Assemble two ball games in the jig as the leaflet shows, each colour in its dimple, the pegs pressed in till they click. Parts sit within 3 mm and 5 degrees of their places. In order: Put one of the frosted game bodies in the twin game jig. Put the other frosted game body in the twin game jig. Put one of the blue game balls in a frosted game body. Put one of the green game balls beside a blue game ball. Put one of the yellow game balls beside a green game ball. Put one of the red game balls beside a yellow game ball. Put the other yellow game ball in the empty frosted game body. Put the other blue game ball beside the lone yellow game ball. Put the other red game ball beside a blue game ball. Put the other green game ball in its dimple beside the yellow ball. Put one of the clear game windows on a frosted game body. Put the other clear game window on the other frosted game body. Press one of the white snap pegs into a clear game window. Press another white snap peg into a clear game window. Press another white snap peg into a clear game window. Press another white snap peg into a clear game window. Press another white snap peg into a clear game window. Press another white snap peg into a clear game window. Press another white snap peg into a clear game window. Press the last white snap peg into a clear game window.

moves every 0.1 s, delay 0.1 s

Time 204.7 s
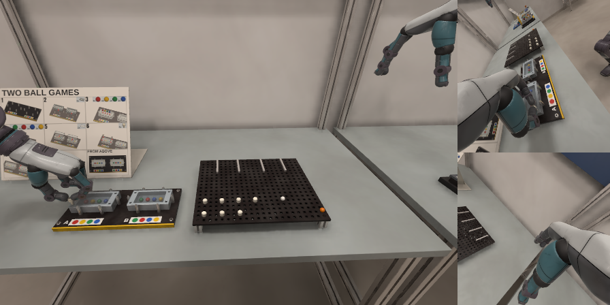C531 R613526392500600501461499592119t521486652i530630654m506630655e663537285 L397597355497600501403497474000t524456633i527430636m509445580e352551244 E477531

L500507500m500499499
L500510500
L500511500
L500512500
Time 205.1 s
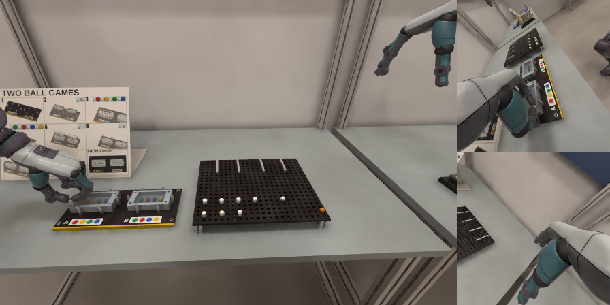C531 R613526392500600501461499592119t521486652i530630654m506630655e663537285 L397598355497600501403497474000t524456633i527430636m509444579e352552244 E477531

L499512500
hold
hold
L500505500
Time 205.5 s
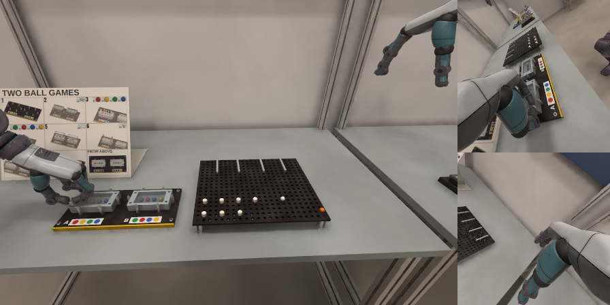C531 R613526392500600501461499592119t521486652i530630654m506630655e663537285 L397600356497600501403497474000t524456633i527430635m509444579e352553244 E477531

L500503500e500498501
Le500498501
hold
hold
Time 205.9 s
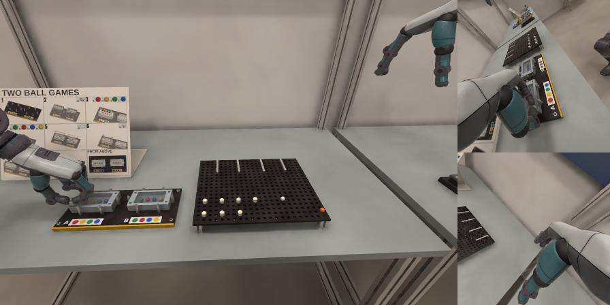C531 R613526392500600501461499592119t521486652i530630654m506630655e663537285 L397600355497600500403497474000t524456633i527430635m509444579e352552244 E477531

L500502500t501496499i501504498
Lt500500499i500501500
Lt500501500i500499500
Lt500501500
L500501500t500502500i500498500
Li500498500
Lt500506501i499494500m500500501
Li499494500m500501506
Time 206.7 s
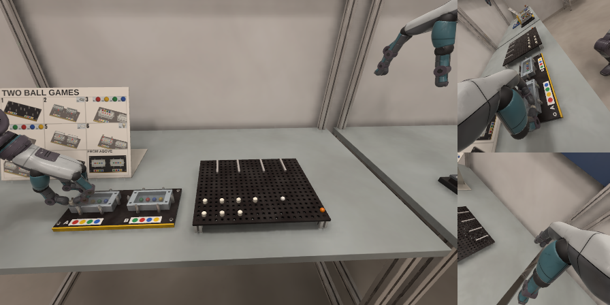C531 R613526392500600501461499592119t521486652i530630654m506630655e663537285 L397600355497600500403497474002t524459633i527428635m509444579e352552243 E477531

L500497500t500503500m500500507
L500492500t501499500m500500507
L502485500t500498500m500500507
L506479500m500501506
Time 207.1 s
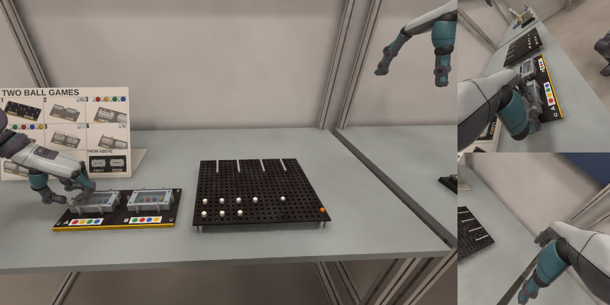C531 R613526392500600501461499592119t521486652i530630654m506630655e663537285 L397598355497600501403497474008t524462633i526423635m509444587e352552243 E477531

L519480501m500501505e502490506
L536486501e504491509
L549493501500499500500e505495510
L554497502500497499500e506498511
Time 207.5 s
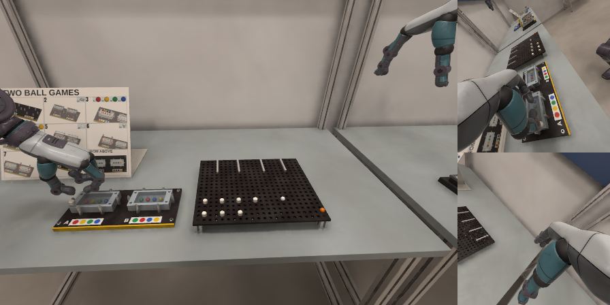C531 R613526392500600501461499592119t521486652i530630654m506630655e663537285 L408591356496600500403497474007t524461633i526423635m509446593e353549245 E477531

L555500501500495499500e507499513
L556500501500494499500e508499514
L556500501500494499500e509500515
L556499501501495498500e510499516
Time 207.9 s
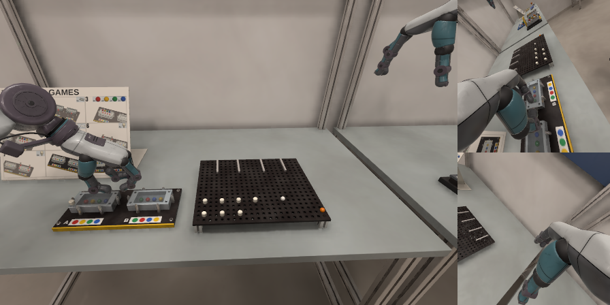C531 R613526392500600501461499592119t521486652i530630654m506630655e663537284 L431591356497600500406497467007t524461633i526423635m509446593e356547251 E477531

L556500501501495498500e512498518
L555500501501495498500e513498519
L555500501500495499500e515497521
L556500501500494499500e517496523
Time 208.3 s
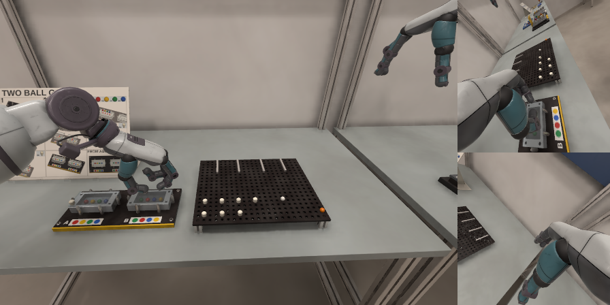C531 R613526392500600501461499592119t521486652i530630654m506630655e663537285 L454591356498600500408498460007t524461633i526423635m509446593e361546259 E477531

L556500502501494499500e519495524
L554501501501495499500e520496524
L545503501501495498500e518497520
L534509500501495498500
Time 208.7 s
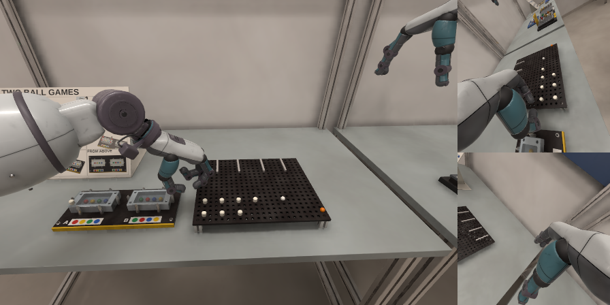C531 R613525391500600501461499592119t521486652i530630654m506630655e663537284 L477590357499600500412499453007t524461633i526423635m509446593e369543269 E477531

L519513500501496499500
L507515500
L501512500500499499500
L499507500
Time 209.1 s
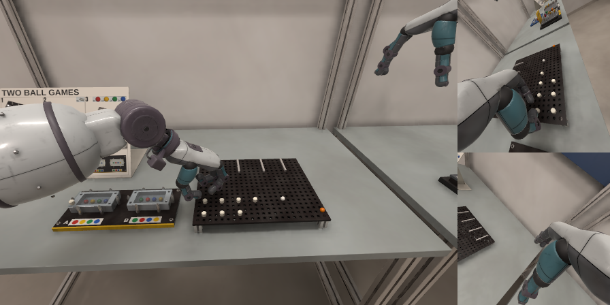C531 R613526392500600501461499592119t521486652i530630654m506630655e663537284 L484596357500600500414500449007t524461633i526423635m509446593e373545273 E477531

L500503500
L500501500
hold
hold
L500501500
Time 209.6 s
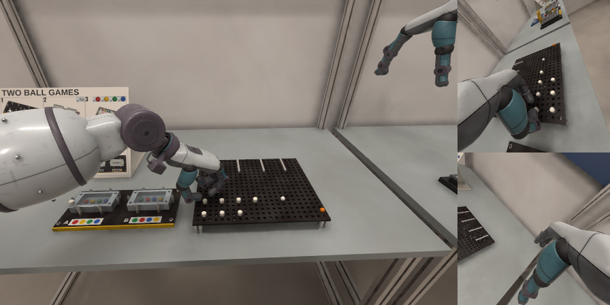C531 R613526392500600501461499592119t521486652i530630654m506630655e663537285 L484597357501600500414501449007t524461633i526423635m509446593e373546273 E477531

L500505500
L500509500
L500510500500501501500
L500507500
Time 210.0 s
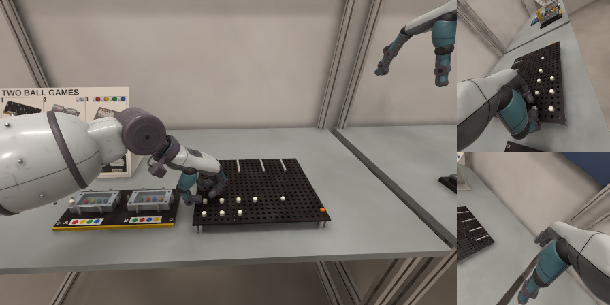C531 R613526392500600501461499592119t521486652i530630654m506630655e663537285 L484600357500600500414500449007t524461633i526423635m509446593e373548273 E477531

L500504500500500500500
hold
hold
hold
Lt500497500i500504500
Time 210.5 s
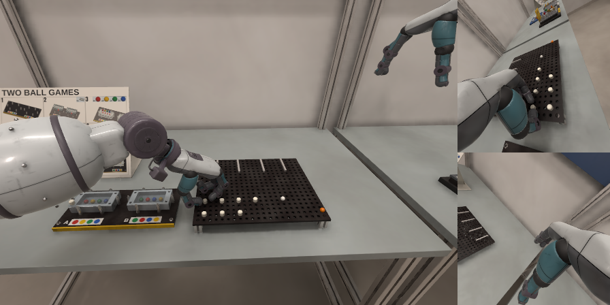C531 R613526392500600501461499592119t521486652i530630654m506630655e663537285 L484601357500600500414500449007t524461633i526423635m509446593e373549273 E477531

Lt500495500i500505500
Li500505500
Lt501496500i501505500
Lt500497500i500505500
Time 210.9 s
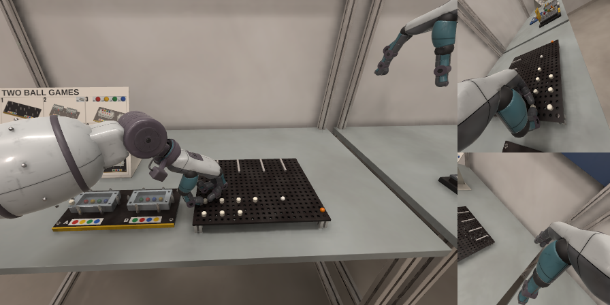C531 R613526392500600501461499592119t521486652i530630654m506630655e663537285 L484601357500600500414500449000t524457634i527428636m509446593e373549273 E477531

Lt500501499i500501499
L500500500t500499498i500502498m500500499
Lt501497498i501503498m500501496
Lt501497499
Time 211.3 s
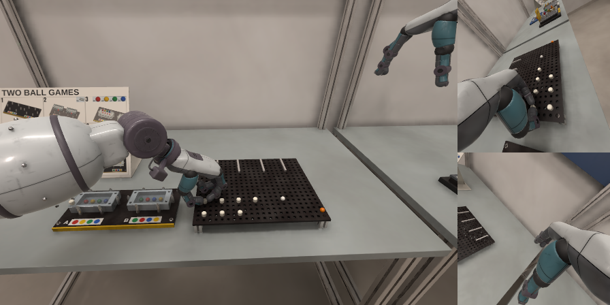C531 R613526392500600501461499592119t521486652i530630654m506630655e663537285 L484601357500600500414500449000t524457633i527429635m509446592e373549273 E477531

L500499500t501497499m500500496
L500497500t500497499i500503499m500500497
L500495500m500499497
L500492500e499492500
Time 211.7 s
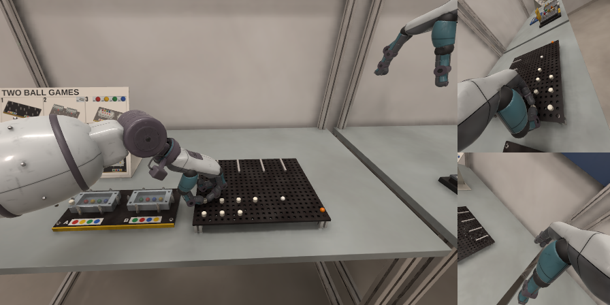C531 R613526392500600501461499592119t521486652i530630654m506630655e663537284 L484600357500600500414500449000t524456633i527430635m509446587e373549273 E477531

L500489500
L498483500
L494477500t501496499i501504499m500500499
L482477500i501504498m500500498
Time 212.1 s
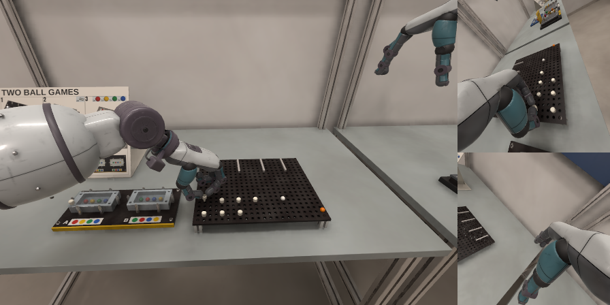C531 R613525391500600501461499592119t521486652i530630654m506630655e663537284 L483594357500600500414500449000t524456633i527430635m509445586e373545273 E477531

L465484499t501495498i501505498m500500497e483493482
L451492499500502500500t501494497i501506497m500500497e479498476
L445496500500504500500t501493497m500500497e479504474
L445499500499506500500i501507497e481507475
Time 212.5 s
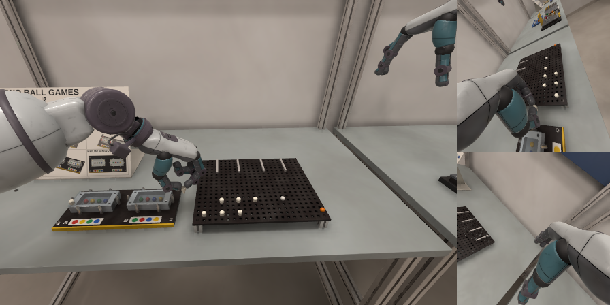C531 R613526392500600501461499592119t521486652i530630654m506630655e663537285 L468588356500600501413500451000t524456633i527431636m509445582e367543266 E477531

L445500499499507501500i501507496m500499498e483507477
L445500500499508501500e486505480
L445500500499508501500e488504482
L445499500499508501500e490504484
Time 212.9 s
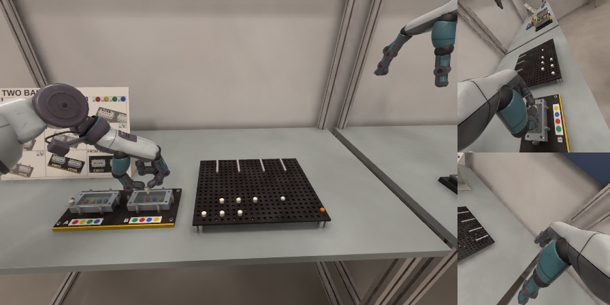C531 R613526392500600501461499592119t521486652i530630654m506630655e663538285 L445588356500600500408500460000t524456633i527431636m509444580e359546256 E477531

L446500499499507501500e491504485
L453503500499507501500t501492496m500500499e494503490
L465509500499507501500e497505494
L480513500499506501500e500505499
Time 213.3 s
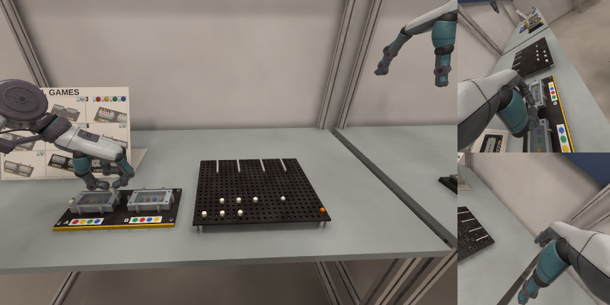C531 R613525392500600501461499592119t521486652i530630654m506630655e663537285 L424589356500600500405500470000t524456633i527431636m509444579e355547250 E477531

L492514500
L499512500
L500508500
hold
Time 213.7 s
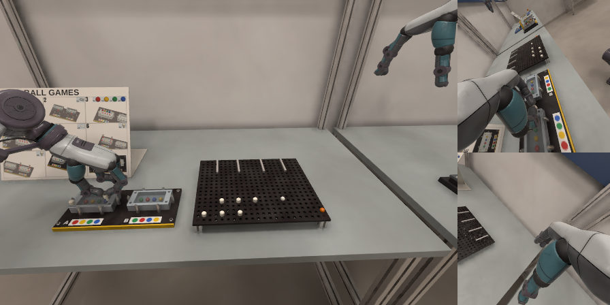C531 R613526392500600501461499592119t521486652i530630654m506630655e663537285 L421594356499600500404499474000t524456633i527431636m509444579e355550249 E477531

L500501500
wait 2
L500501501496501499500
L500502503492501498500
L500503504490501498500
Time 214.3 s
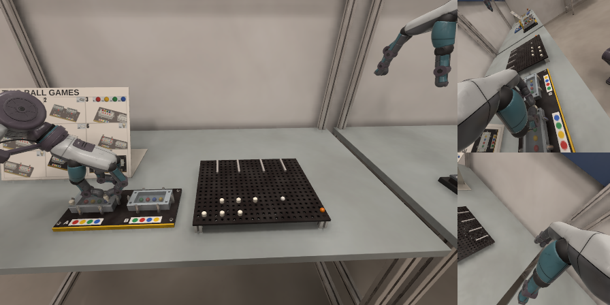C531 R613526392500600501461499592119t521486652i530630654m506630655e663537285 L420595356499600498403499474000t524456633i527431636m509444579e356551250 E477531

L500503504491500499500
L500503502494500499500
L500504501
L500505499
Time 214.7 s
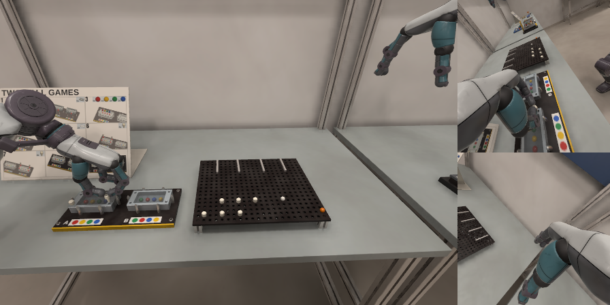C531 R613526392500600501461499592119t521486652i530630654m506630655e663537284 L421596357502599486403498475000t524456633i527431636m509444579e360551256 E477531

L500505500
Lt501494498i501506497m500500499
Lt501493497i501507496
hold
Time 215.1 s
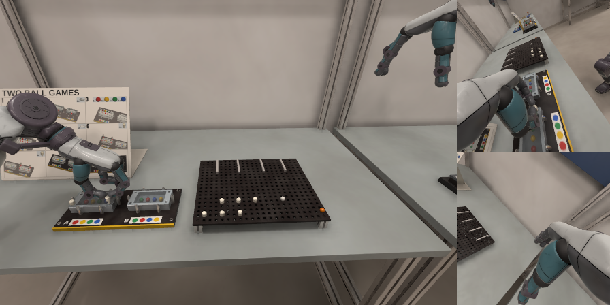C531 R613526392500600501461499592119t521486652i530630654m506630655e663537285 L420597357502599485403498475000t524456633i527431636m509444579e360552256 E477531

hold
L500505500
L500508500
L500511499e499501499
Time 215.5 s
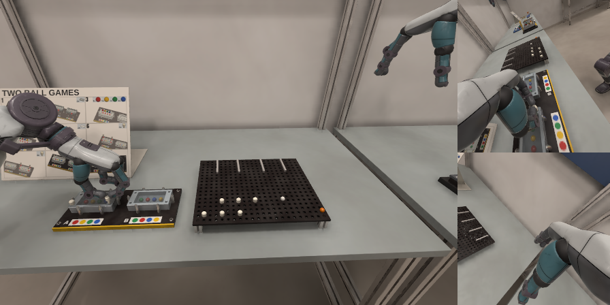C531 R613526392500600501461499592119t521486652i530630654m506630655e663537285 L420597357502599485403498475000t524456633i527431635m509444578e360552256 E477531

L500512499
L500512500
L500512500
L500509500
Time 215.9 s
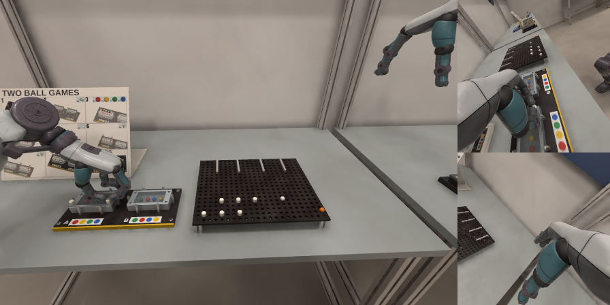C530 R613526392500600501461499592119t521486652i530630654m506630655e662537285 L421600357502599486403498475000t524456633i527431635m509444578e360552257 E477531

hold
L499506500
L499504500
hold
hold
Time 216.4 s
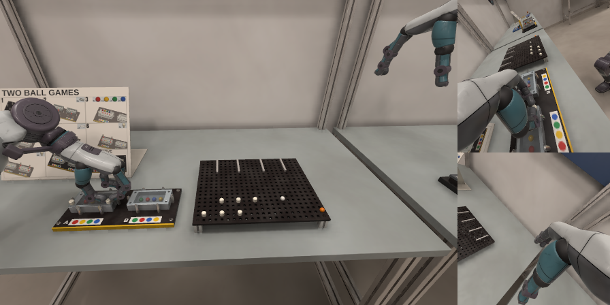C531 R613526392500600501461499592119t521486652i530630654m506630655e663537285 L421600357502599485403498475000t524456633i527431634m509444578e360552256 E477531

L500504500
hold
Lt501494498i501505499
L500503500t500498499i500502499
Lt500501500i500499500
hold
L499502500t500501500i500498500
Lt500502500
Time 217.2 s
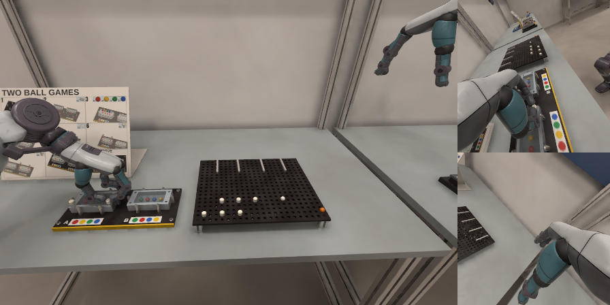C531 R613526392500600501461499592119t521486652i530630654m506630655e663537285 L421600357502599485403498475000t524457633i527430634m509444578e360553256 E477531

Lt500504500i499496500
Lt500505500i499493500m500501504
Lt500503501i499494501m500502508
Lt500501501m500502509
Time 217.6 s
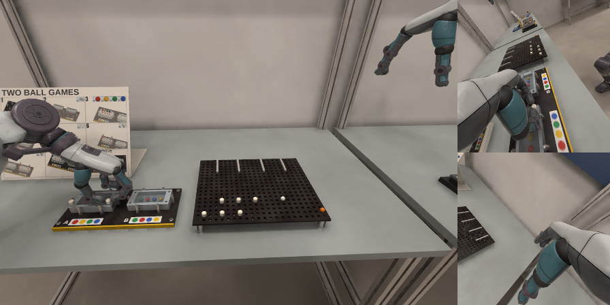C531 R613526391500600501461499592119t521486652i530630654m506630655e663537284 L421600357502599485403498475007t524462633i526424634m509446582e360553256 E477531

L500497500m500500509
L500492500m500499506
L503485500m500499504
L506479499
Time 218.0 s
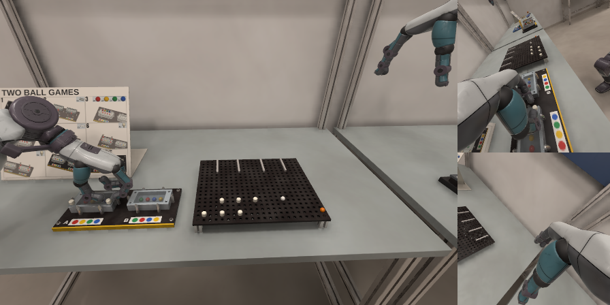C531 R613526391500600501461499592119t521486652i530630654m506630655e663537284 L421598357502599485403498475007t524462634i526423635m509446591e360552256 E477531

L519479497e502489505
L536485494m500500501e503491505
L549493492501498501500e504493507
L555498491503495501500e502497503
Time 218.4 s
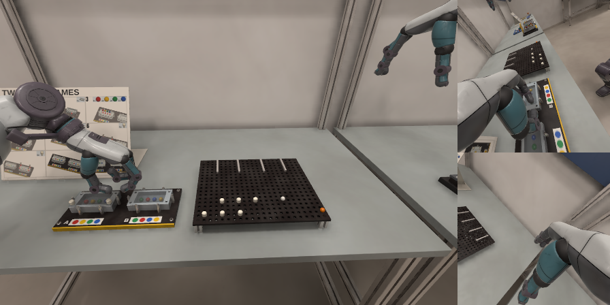C531 R613526392500600501461499592119t521486652i530630654m506630655e663537285 L431591355502599486403498475007t524462634i526423635m509446592e360549258 E477531

L556499490504493500500e502498503
L556499489504492500500e503497504
L556499489504492500500e505496507
L556499489504493500500e507494510
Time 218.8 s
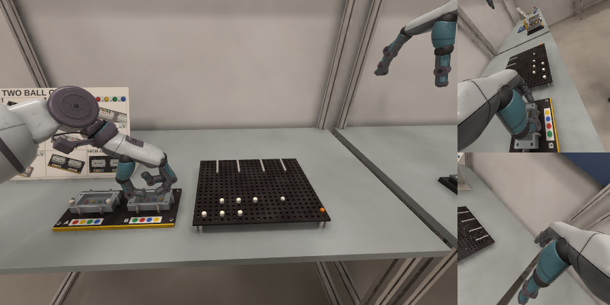C531 R613526392500600501461499592119t521486652i530630654m506630655e663537285 L457591351501600491407497464007t524462634i526423635m509446593e363546261 E477531

L556500489505493500500e509493512
L555501490505492500500e512492515
L547503491505492500500e511493514
L535509493505492500500e507496509
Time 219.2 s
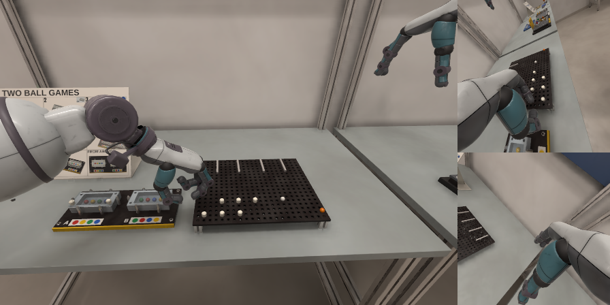C531 R613526392500600501461499592119t521486652i530630654m506630655e663537285 L477591347500600496411498455007t524462634i526423635m509446593e366543265 E477531

L521513496504494500500
L508514498
L501512500
L499508500
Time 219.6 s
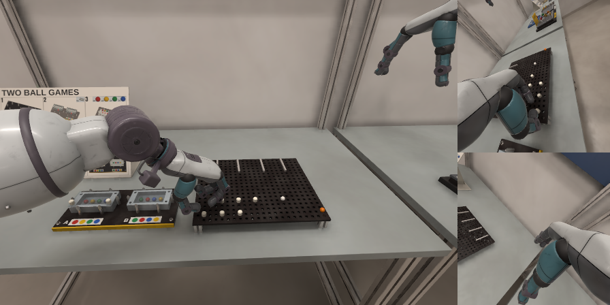C531 R613526391500600501461499592119t521486652i530630654m506630655e663537284 L485596345500600500414500449007t524462634i526423635m509446593e368543268 E477531

L500504500
hold
hold
hold
L499504500
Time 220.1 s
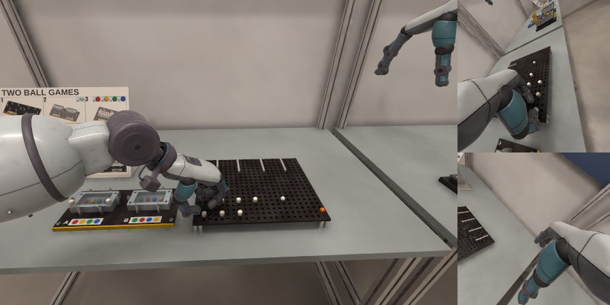C531 R613526391500600501461499592119t521486652i530630654m506630655e663537284 L485597345500600500414500449007t524462634i526423635m509446593e368544268 E477531

L499509500499500500500
L500510500
L500507500
L500504500
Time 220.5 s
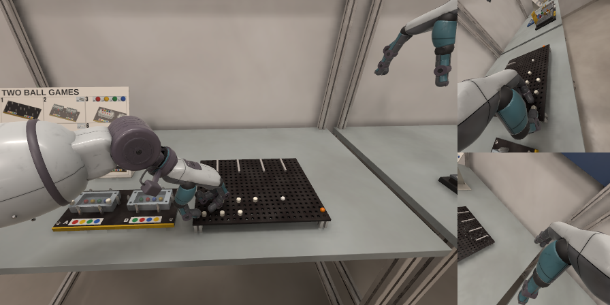C531 R613526391500600501461499592119t521486652i530630654m506630655e663537284 L485600345500600499414500449007t524462634i526423635m509446593e369546268 E477531

hold
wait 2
Lt500496499i500503500
Lt501495499i501505500
hold
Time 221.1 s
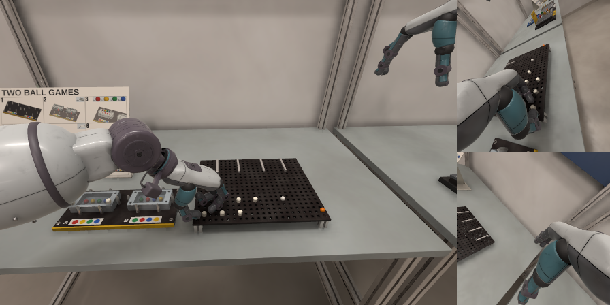C531 R613526391500600501461499592119t521486652i530630654m506630655e663537284 L484601345500600500414500449006t524461634i526423635m509446593e368547268 E477531

Lt500497500i500505500
Lt500498500i500505500
Lt500497500i501505500
Lt500500499i500501499
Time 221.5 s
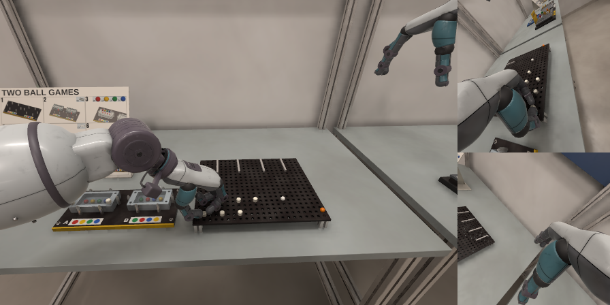C531 R613526391500600501461499592119t521486652i530630654m506630655e663537284 L484601345500600500414500449000t524456633i527429636m509446593e368547268 E477531

Lt500498498i500502498m500500498
Lm500500496
L500500500t501496499i501504499
L500498500m500500496
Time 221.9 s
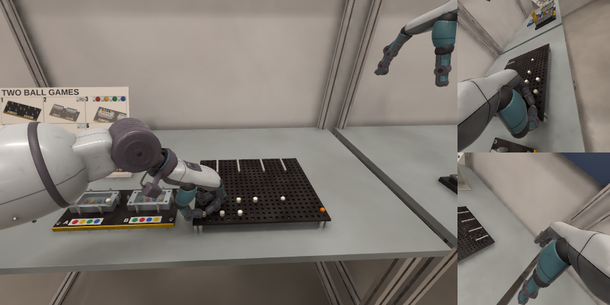C531 R613526391500600501461499592119t521486652i530630654m506630655e663537284 L484601345500600500414500449000t524456632i527430635m509446591e368547268 E477531

L500495500i501505498m500500496
L500491500t501495498i501505497m500500496
L500488500t500497499i500504498m500500496e501491501
L498484501m500500496e500489500
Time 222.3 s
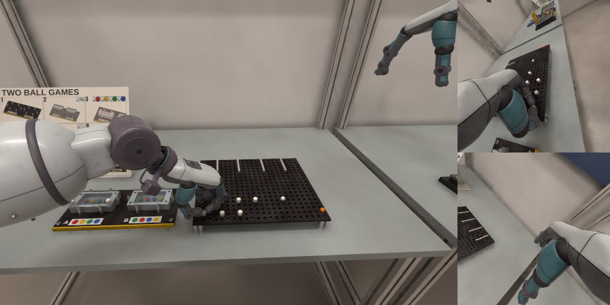C531 R613526391500600501461499592119t521486652i530630654m506630655e663537284 L484599345500600500414500449000t524456633i527430636m509445586e368546268 E477531

L496479502e499488499
L486479505e493491493
L470483510e489495487
L458490513500501500500t501496498e486501483
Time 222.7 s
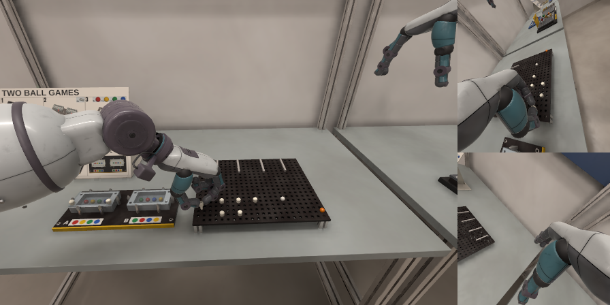C531 R613526392500600501461499592119t521486652i530630654m506630655e662537285 L482591346500600500414500449000t524456633i527430636m509445582e367541267 E477531

L453496514500504500500e488505485
L452500515499506500500i501504498m500499499e489507486
L452499516500506500500t500495498i501505497m500499498e492506489
L453499516500506501500t500494498i501506497e494506491
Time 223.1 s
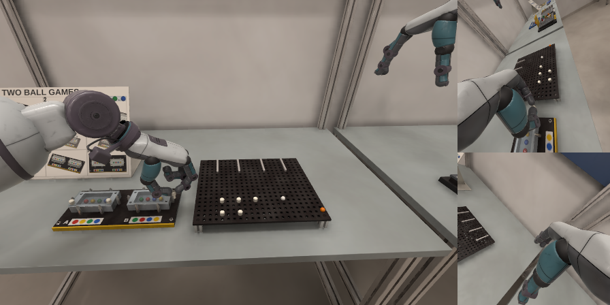C531 R613525391500600501461499592119t521486652i530630654m506630655e663537285 L464588352500600500412500453000t524456633i527430636m509445581e362543260 E477531

L452500515500506501500m500500498e496505494
L452499515499506501500t501493497i501507496e497504495
L452500515499506501500e498503497
L453500516500506501500e500502500
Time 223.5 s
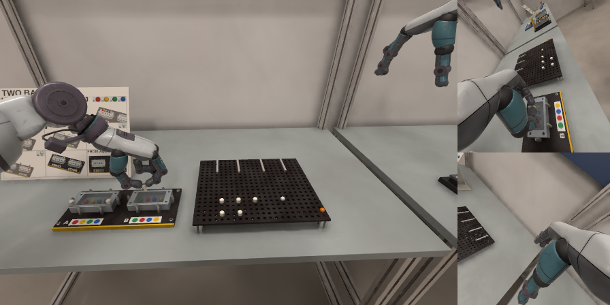C531 R613526392500600501461499592119t521486652i530630654m506630655e663537285 L443588359500600500408500462000t524456633i527430636m509445579e360545257 E477531

L454501515500507501500e501502501
L460503513500506501500e503502504
L471508509500506501500e504505506
L483512506500505501500e504505506
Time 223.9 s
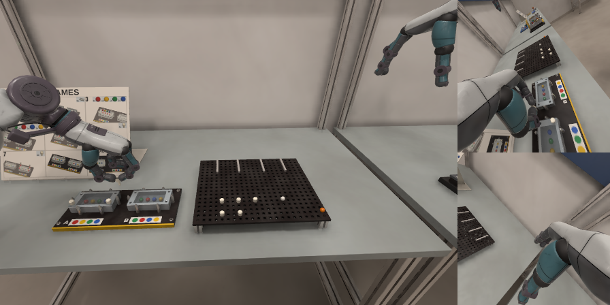C531 R613526392500600501461499592119t521486652i530630654m506630655e663537285 L425589365500600500404500470000t524456633i527430636m509445579e360547257 E477531

L493515503e502505503
L499512501
L501508499t501496498i501504498
L500503499t501497499m500500501
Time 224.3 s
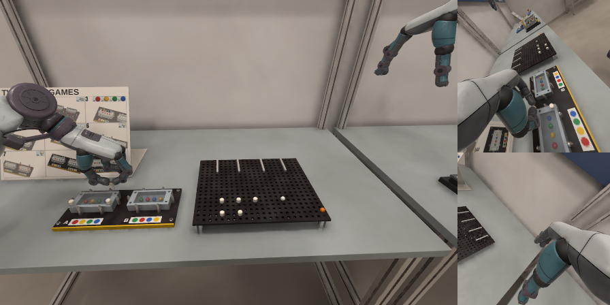C531 R613526391500600501461499592119t521486652i530630654m506630655e663537284 L420594366500600500403500475000t524456633i527430636m509445579e361549258 E477531

L500501500m500500502
hold
hold
hold
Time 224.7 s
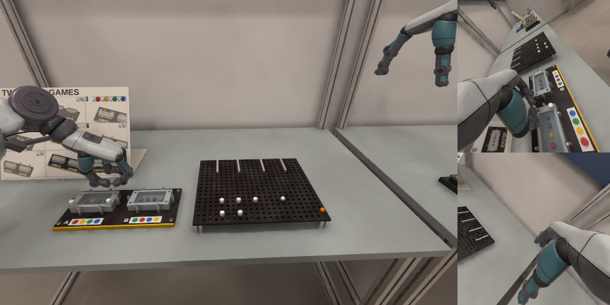C531 R613526392500600501461499592119t521486652i530630654m506630655e663537284 L420595366499600500403499475000t524456634i527430636m509445581e361550258 E477531

L501501500500500501500
L501503499501500501500
L501504499
L500505500
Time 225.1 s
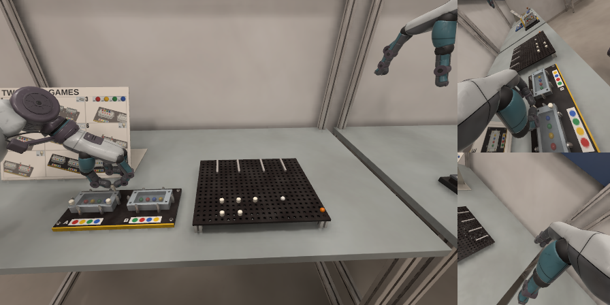C531 R613526392500600501461499592119t521486652i530630654m506630655e663537284 L420595366498600501403498475000t524456634i527430636m509445581e360550258 E477531

L500505500
L500505500
L500503500
Lt501496498
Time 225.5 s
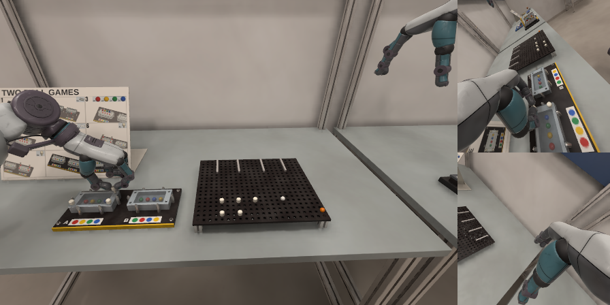C531 R613526392500600501461499592119t521486652i530630654m506630655e663537285 L420597366498600501403499475000t524456633i527430636m509445581e360551257 E477531

Lt501495498i500505498
Lt501494497i501505497m500500499
L500502500t501493497i501506497
L500505500i501507496m500500498
